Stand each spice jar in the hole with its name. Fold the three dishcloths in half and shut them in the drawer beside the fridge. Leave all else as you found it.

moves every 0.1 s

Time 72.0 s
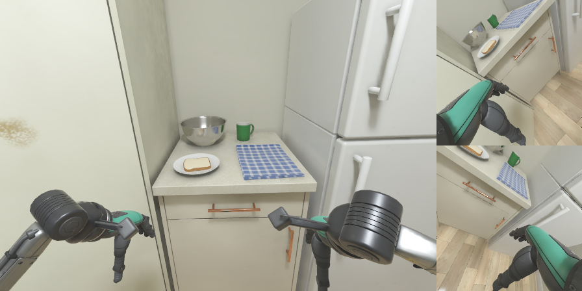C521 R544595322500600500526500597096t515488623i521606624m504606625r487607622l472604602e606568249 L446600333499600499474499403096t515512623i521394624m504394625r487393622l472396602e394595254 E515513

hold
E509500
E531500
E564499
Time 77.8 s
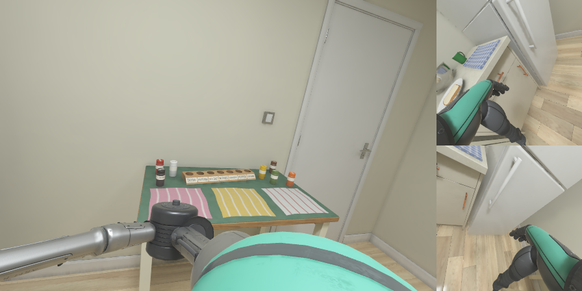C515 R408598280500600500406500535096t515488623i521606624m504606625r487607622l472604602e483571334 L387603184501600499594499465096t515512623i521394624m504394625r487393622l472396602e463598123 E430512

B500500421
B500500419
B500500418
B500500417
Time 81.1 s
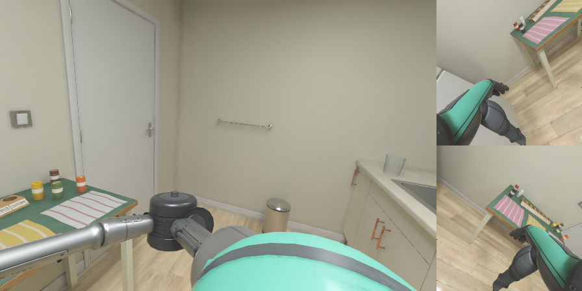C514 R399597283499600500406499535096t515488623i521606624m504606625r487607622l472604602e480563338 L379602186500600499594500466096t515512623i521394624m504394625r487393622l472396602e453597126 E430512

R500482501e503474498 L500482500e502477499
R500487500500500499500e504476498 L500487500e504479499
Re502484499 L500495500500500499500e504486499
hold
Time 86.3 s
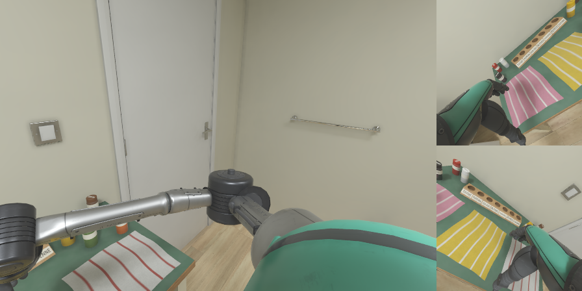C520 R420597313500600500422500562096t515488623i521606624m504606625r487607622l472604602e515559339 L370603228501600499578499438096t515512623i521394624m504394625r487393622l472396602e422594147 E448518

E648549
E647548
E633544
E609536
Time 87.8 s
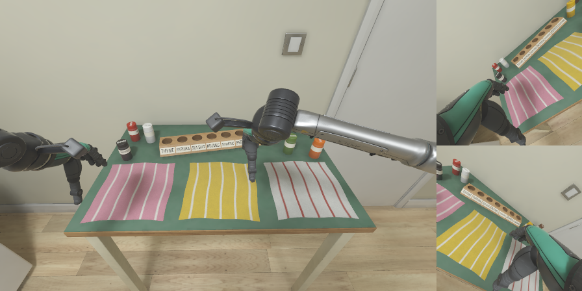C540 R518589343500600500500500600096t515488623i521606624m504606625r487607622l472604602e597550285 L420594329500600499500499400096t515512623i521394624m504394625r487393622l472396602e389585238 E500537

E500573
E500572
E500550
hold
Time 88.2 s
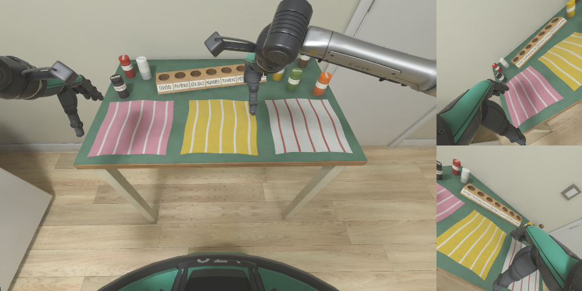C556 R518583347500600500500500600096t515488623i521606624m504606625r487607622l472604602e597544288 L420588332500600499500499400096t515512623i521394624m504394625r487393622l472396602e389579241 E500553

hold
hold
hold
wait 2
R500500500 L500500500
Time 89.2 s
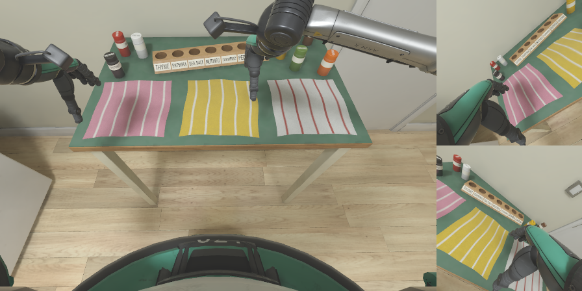C559 R518583345500600499500501600096t515488623i521606624m504606625r487607622l472604602e598541288 L420588331500600498501498400096t515512623i521394624m504394625r487393622l472396602e389577239 E500555

R500526501e502523504 L500525501e499522500
R500521500e502521504 L500521500e498520500
R500517499e502519504 L500518499e498520500
R500512499e502517505 L500513499501500500500e497518502
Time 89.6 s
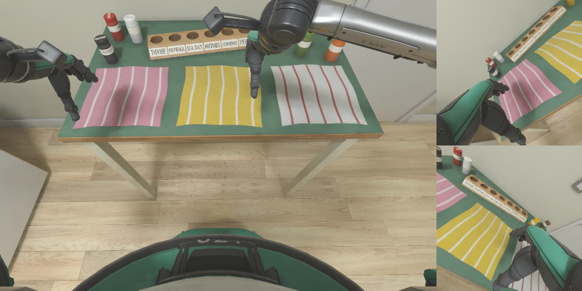C561 R518583342500600499500501600096t515488623i521606624m504606625r487607622l472604602e598541286 L420588327500600498501498400096t515512623i521394624m504394625r487393622l472396602e388576236 E500555

R500504499501500500500e502511504 Le497512503
L500499500
hold
hold
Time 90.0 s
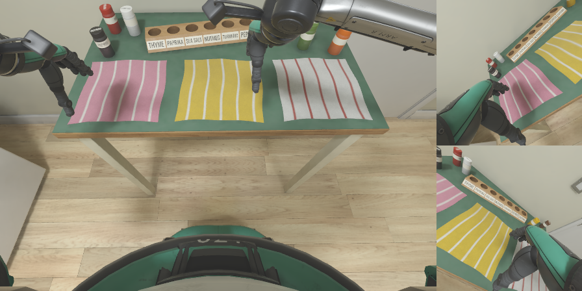C562 R518580341500600500500500600096t515488623i521606624m504606625r487607622l472604602e599541286 L420585326500600499500499400096t515512623i521394624m504394625r487393622l472396602e387576235 E500555

hold
hold
B503500500
B508500500
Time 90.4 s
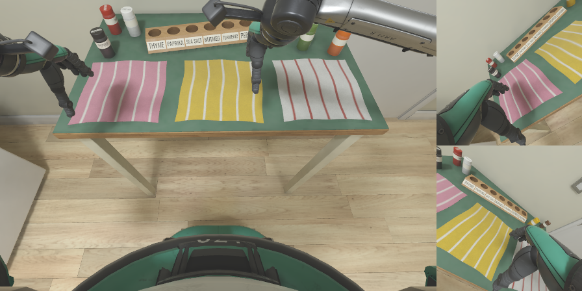C562 R518580341500600500500500600096t515488623i521606624m504606625r487607622l472604602e599541286 L420585326500600499500499400096t515512623i521394624m504394625r487393622l472396602e387576235 E500555

B514500500
B520500500
B526500500
B530500500
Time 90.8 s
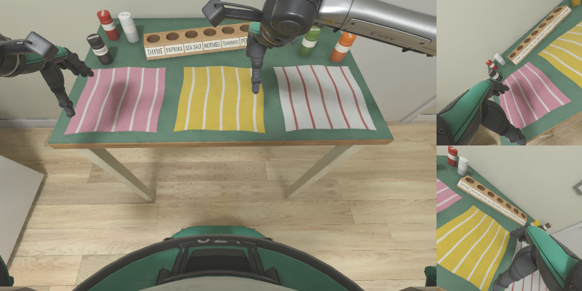C562 R518580341500600500500500600096t515488623i521606624m504606625r487607622l472604602e599541285 L420585326500600499501499400096t515512623i521394624m504394625r487393622l472396602e387576234 E500555

B534500501
B537500501
B539500500
B540500500
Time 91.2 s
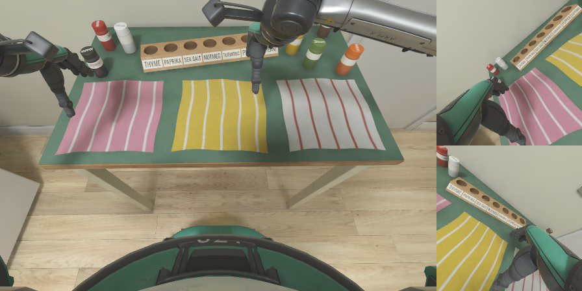C562 R518580341500600500500500600096t515488623i521606624m504606625r487607622l472604602e599541284 L420585326500600499501499400096t515512623i521394624m504394625r487393622l472396602e387576233 E500555

B541500500
B540500500
B538500500
B535500501
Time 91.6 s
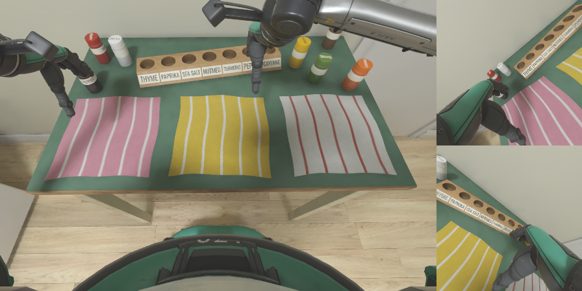C562 R518580341500600500500500600096t515488623i521606624m504606625r487607622l472604602e599541284 L420585326500600499501499400096t515512623i521394624m504394625r487393622l472396602e387576233 E500555

B532500501
B528500500
B523500500
B517500500
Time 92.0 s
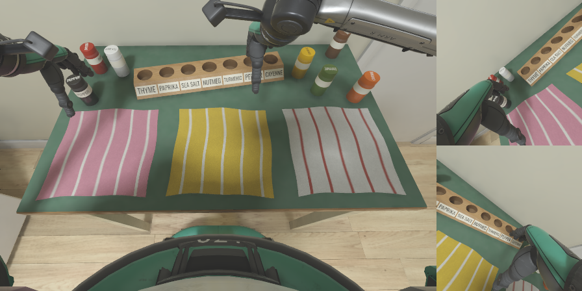C562 R518580341500600500500500600096t515488623i521606624m504606625r487607622l472604602e599541284 L420585326500600498501498400096t515512623i521394624m504394625r487393622l472396602e387576234 E500555

B511500500
hold
hold
hold
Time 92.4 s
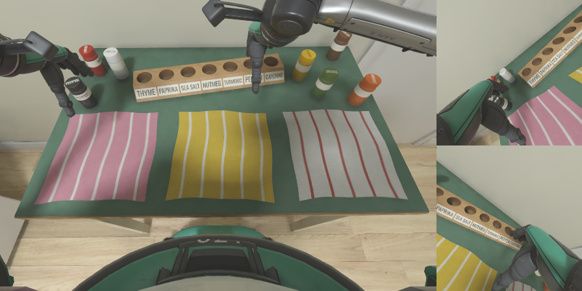C562 R518580341500600500500500600096t515488623i521606624m504606625r487607622l472604602e599541286 L420585326500600499501499400096t515512623i521394624m504394625r487393622l472396602e387576236 E500555

hold
hold
hold
Lr500501500
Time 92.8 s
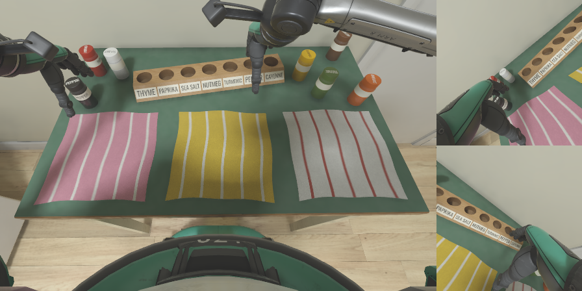C562 R518580341500600500500500600096t515488623i521606624m504606625r487607622l472604602e599541286 L420585326500600499501499400096t515512623i521394624m504394625r487393622l472396602e387576235 E500555

Li501500500m501500500r500518501l500505503
Li502500500r501547490l503533506
Lm502500500r502563461l507560489
Li502500500r502545449l507558460
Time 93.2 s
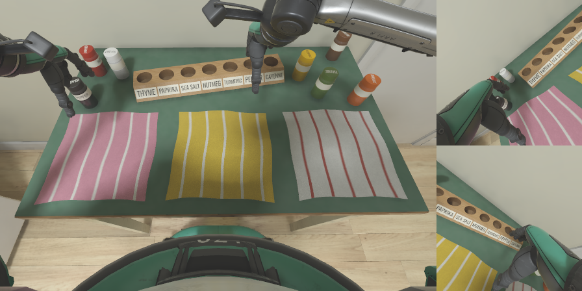C562 R518580341500600500500500600096t515488623i521606624m504606625r487607622l472604602e599541286 L420585326500600499501499400096t515512623i523395624m506394625r489452599l477444602e387576235 E500555

Lr501519456l502531454
Lr501503480l501507471
Lr501501494l500499489
Lr500500498l501500496
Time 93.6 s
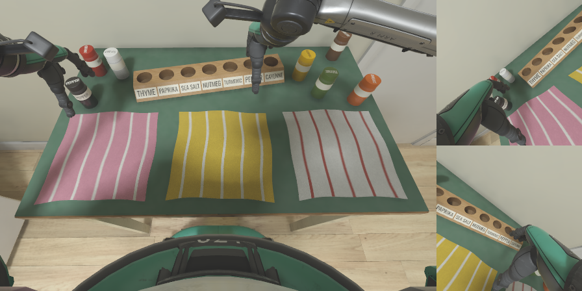C562 R518580341500600500500500600096t515488623i521606624m504606625r487607622l472604602e599541286 L420585326500600499501499400096t515512623i524395624m506394625r490460568l478462562e387576235 E500555

Rr500499500 Lr500500498l500499497
Ri501500500m501500500r500482501l500495503 Ll501500498
Ri502500500r501452490l503467506
Rm502500500r502437461l507440489
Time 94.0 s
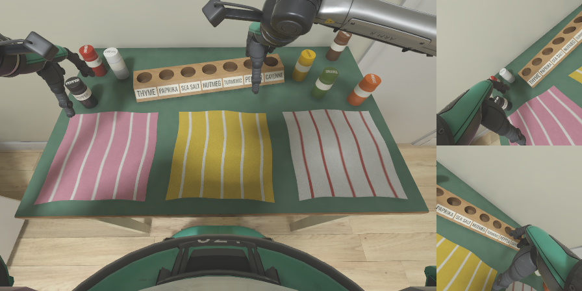C562 R518580341500600500500500600096t515488623i522605624m505606625r488572619l474584609e599541286 L420585326500600499501499400096t515512623i524395624m506394625r490460566l479461560e387576235 E500555

Ri502500500r502455449l507442460
Rr502481459l502469454
Rr501497482l501494468
Rr500500496l501501491
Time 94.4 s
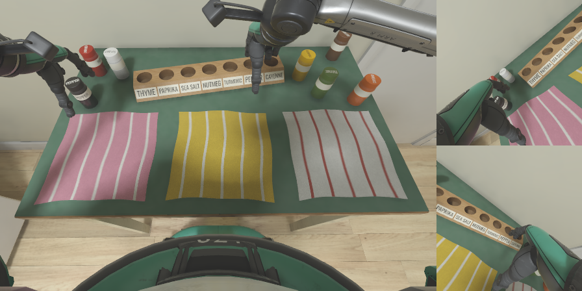C562 R518580341500600500500500600096t515488623i524605624m506606625r490540570l478539562e599541286 L420585326500600499501499400096t515512623i524395624m506394625r490460566l479461560e387576235 E500555

R501499500t500502501i500495501m500498500r500500495l501500496 Lt500498501i500505501m500502500
R507499500t500507501i500492501m500492500 L498499502t500493501i500508501m500508500
R515499501500501500500t500510501i500493501m500490500 L496499504500499500500t500490501m500505500
R524500502500503500500t500507501i500495500m500495500 L495499506500498500500t500493501i500505500m500505500
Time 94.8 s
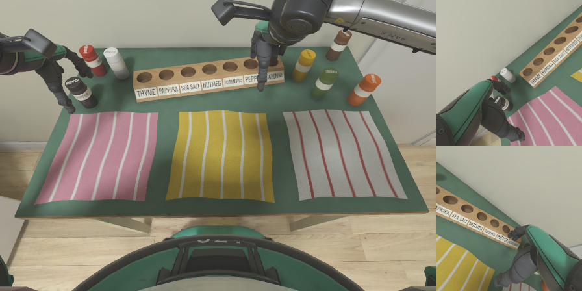C562 R522580341500600500501500600087t515496624i524598626m506598625r490540566l479539560e601540284 L419585328500600499502499400088t515504624i524403625m506400625r490460566l479461560e387576236 E500555

R532499503500503500500i500499500 L493499508500498500500i500501500
R537499504500503500500t500511501i500494500m500495500r500501498l500500498 L492498509500498500500t500489502i500506501m500507501r500499499l500499499
R541499504500504500500t500502500i500499500m500498500r500501500l500501500 L491498510501498500500t500499500i500501500m500503500r500499500l500499500
R542499504500504500500t500509501i500496501m500495500r500500498l500500499 L491499511501498500500t500494500i500504500m500503500r500500499l500500499
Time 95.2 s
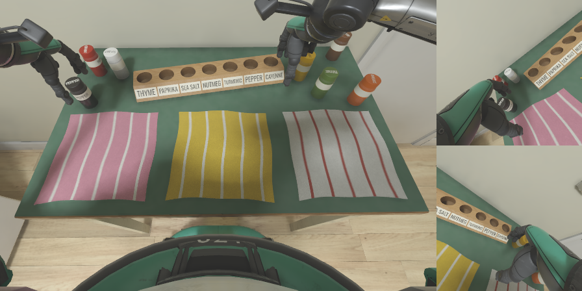C562 R539580343500600500506500600077t515502625i524594626m506595625r490541565l479539559e610539275 L415585332500600499505499400078t515498625i524406626m506405626r490459565l479461559e387575238 E500555

R542499504500504500500t500495499i500503500m500501500r500500501l500500501 L490498511500497500500t500505499i500497500m500499500r500500501l500500501
R542499504499504500500 L490498511500497500500i500498500
R543498504500504500500 L490499511501497500500
R543498504500504500500 L491499510
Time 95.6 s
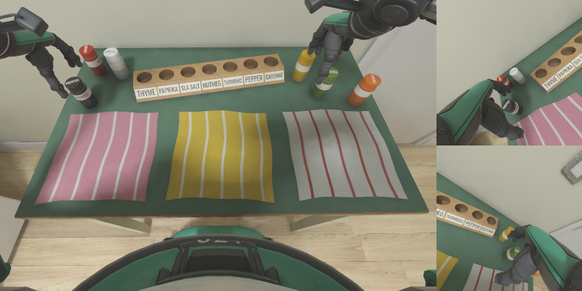C562 R558579345499600500512500599082t515499624i524596626m506596625r490540566l478539559e618536264 L411584337500600499509499400082t515502625i524405626m506404626r490460566l478461560e387574241 E500555

R542499504500504499500 L491499510500498500500
R542499504500504499500t500499500 L490500510500497500500
R542499505500504500500 L490501510501497500500
R542500505500504500500 L491502510501498500500
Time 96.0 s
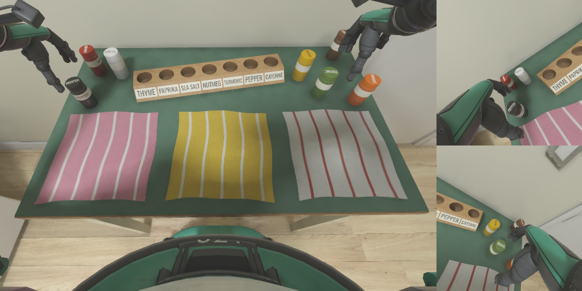C562 R576579347500600500518500598083t515498624i524596626m506596625r490540566l478539559e623534254 L406584341500600500512500401083t515502625i524405626m506404626r490460566l478461560e387573244 E500555

R542503505500504500500 L491504510500498500500
R540509505500503500500 L491505510500498500500
R538514506500503500500 L491505510500498500500
R534516507500503500500 L492505509500498500500
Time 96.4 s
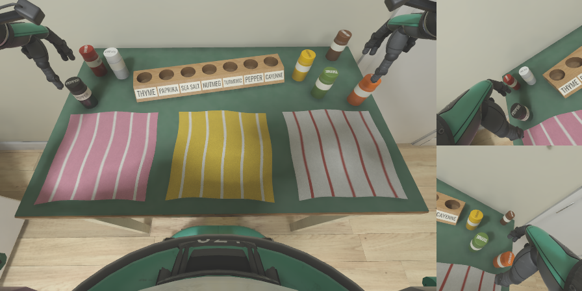C562 R593583350500600500523501597084t515497624i524596626m506596625r490540566l478539559e625533248 L402587345501600499515499401083t515502625i524405626m506404626r490460566l478461560e387573247 E500555

R531516506500503500500 L493505508501498501500
R524512505 L494505506501498501500
R518509503500501499500 L496503504
R510504501 L498501502
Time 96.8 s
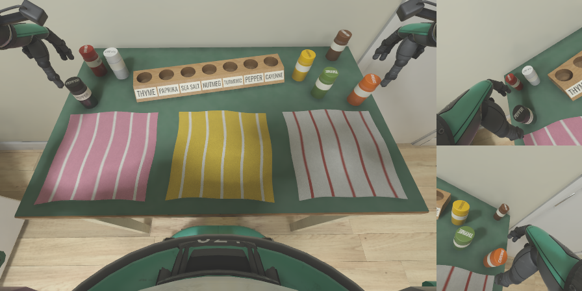C562 R603589352500600499525501597084t515497624i524596626m506596625r490540566l478539559e625534247 L400588348500600500518500402083t515502625i524405626m506404626r490460566l478461560e388573248 E500555

R503501500
R500499500501501500500
hold
hold
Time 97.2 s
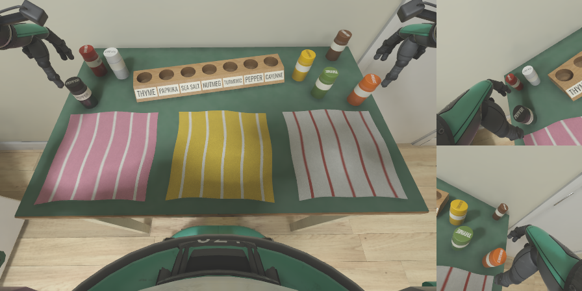C562 R603588352500600500526500597084t515497624i524596626m506596625r490540566l478539559e625534247 L400589348500600500517500402083t515502625i524405626m506404626r490460566l478461560e388573248 E500555

R500504500 L500504499
R500508500 L500508499
R499513501 L500512499
R499516501 L500516499
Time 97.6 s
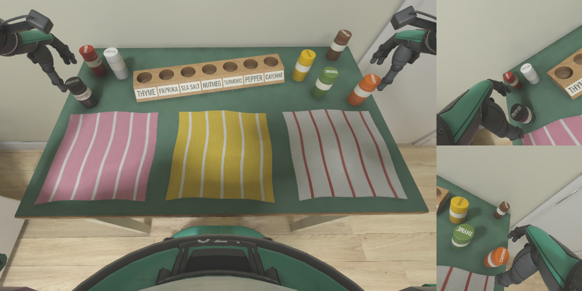C562 R603593352500600500526500597084t515497624i524596626m506596625r490540566l478539559e625534247 L400593348500600500517500402083t515502625i524405626m506404626r490460566l478461560e388574247 E500555

R500519500500499500500 L500519499
R500520500 L500520499
R500519500 L500519499500499499500
R500516501 L500517499
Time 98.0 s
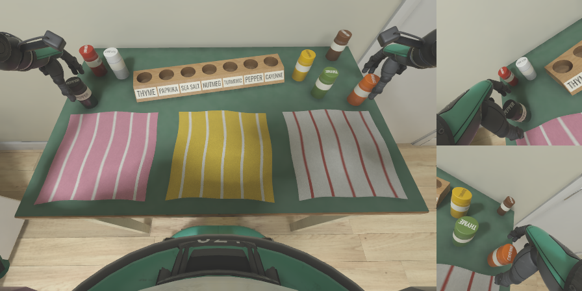C562 R603601352500600500525500597084t515497624i524596626m506596625r490540566l478539559e624536248 L400601347501600500518500402083t515502625i524405626m506404626r490460566l478461560e390576244 E500555

R500513501 L500513499500500500500
R500509500 L500509499
R500505500 L500504500
hold
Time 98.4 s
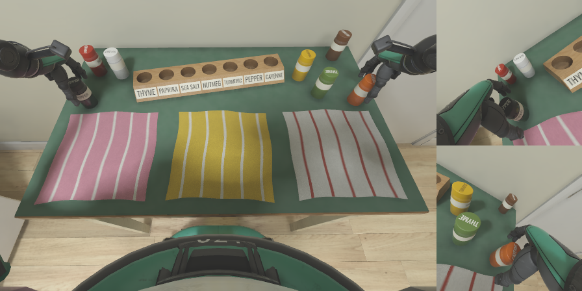C562 R603605353500600500525500597084t515497624i524596626m506596625r490540566l478539559e624537249 L400604347500600500518500402083t515502625i524405626m506404626r490460566l478461560e390578243 E500555

L500500500
hold
Rt500504500i500498500m500497500 Lt500498500i500501500m500502500
Rt500506500i500496500m500495500 Lt500496500i500503500m500504500
Rt500506500i500496500 Li500503500
Rt500506500i500496500m500495500 Lt500497500i500503500m500504500
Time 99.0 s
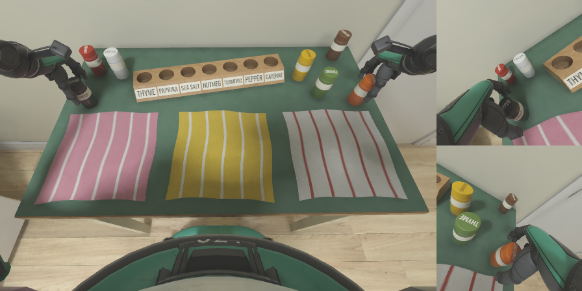C562 R603605353500600500525500597075t515503624i524593626m506592625r490540566l478539559e624538249 L400605347500600500518500402077t515499625i524407626m506407626r490460566l478461560e390578243 E500555

Rt500506500i500496500m500495500 Lt500497500i500503500m500504500
Rt500505500i500496500m500495500 Lt500497500i500503500m500504500
Rt500505500i500496500m500495500 Lt500497500i500503500m500505500
Rt500505500i500496500m500495500 Lt500497500i500504500m500505500
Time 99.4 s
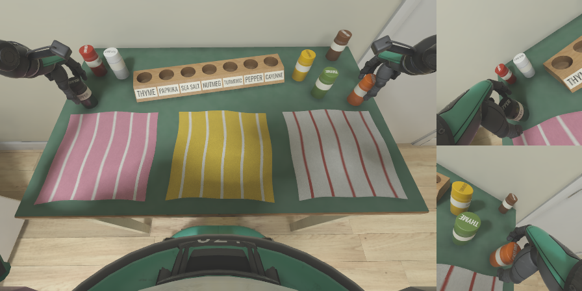C562 R603605353500600500525500597063t515509624i524588626m506586625r490540566l478539559e624538249 L400605347500600500518500402069t515496625i524410626m506412626r490460566l478461560e390578243 E500555

Rt500505500i500496500m500495500 Lt500497500m500505500
Rt500504500i500496500m500495500 Lt500497500i500504500m500505500
Rt500504500i500496500m500495500 Lt500497500i500504500m500505500
Rt500504500i500496500m500495500 Lt500497500i500504500m500506500
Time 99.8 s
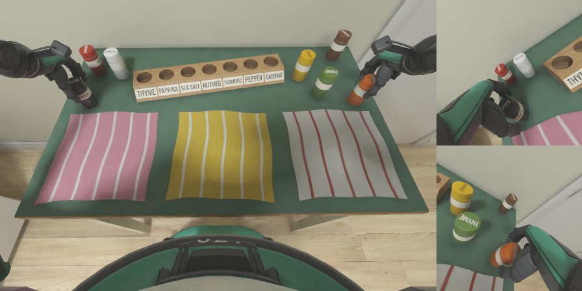C562 R603605353500600500525500597053t515514624i524583626m506580625r490540566l478539559e624538249 L400605347500600500518500402061t515492625i524415626m506418626r490460566l478461560e390578243 E500555

Rt500504500i500495500m500495500 Lt500497500i500504500m500506500
Rt500503500i500495500m500495500 Lt500497500i500504500m500506500
Rt500503500i500495500m500495500 Lt500496500i500504500m500506500
Rt500504500i500495500m501495500 Lt500496500i500505500m500506500
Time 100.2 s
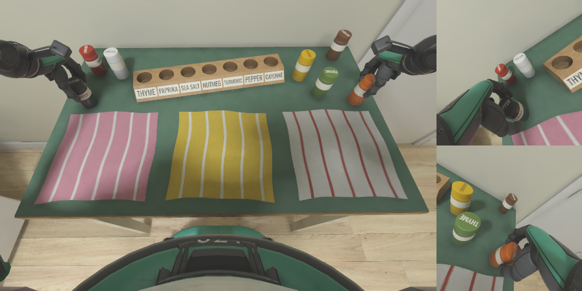C562 R603605353500600500525500597043t515517624i524577626m506574625r490540566l478539559e624538249 L400605347500600500518500402051t515489625i524420626m506425626r490460566l478461560e390578243 E500555

Rt500499500i500495500m501495500 Lt500496500i500505500m500506500
Ri500494500m501500500 Lt500496500i500506500m501501500
Ri500494500 Lt500495500i500506500
Ri500494500 Lt500495500i500506500
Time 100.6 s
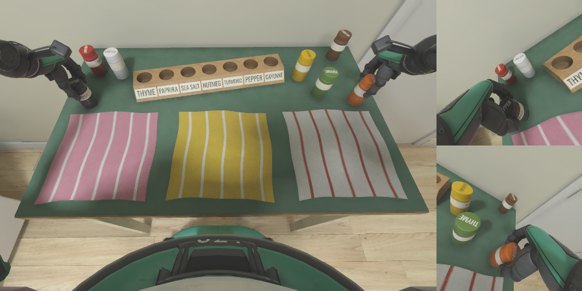C562 R603605353500600500525500597041t515516624i524571626m507572626r490540566l478539559e624538249 L400605347500600500518500402042t515484625i524427626m506428626r490460566l478461560e390578243 E500555

Rt500505499i500498499m499496499 Lt500495500i500506500m500500499
Rt500512498i499496498m499493498r500500498l501500498 Lt500496499i500503499m500504498
Rt501517498i499494498m499492498r500500497 Lt500489498i499506498m499508497r500500498l500500498
Rt501515498l501500497 Lt501481496i499509497m499511497r500500497l501500497
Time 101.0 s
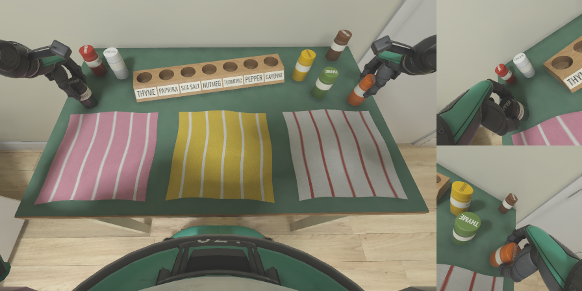C562 R603605353500600500525500597038t515518624i524570625m506570625r490540564l479539558e624538249 L400605347500600500518500402039t515483625i524429625m507429625r490460566l478461560e390578242 E500555

Ri499492499m500493498r500500497l501500497 Lt502479495i499510497
Rr500500497 Lt502478495i499510498m500510497r500500497l501499497
Rl500500498 Lr500500497
Rr500500497l500500498 Ll500500498
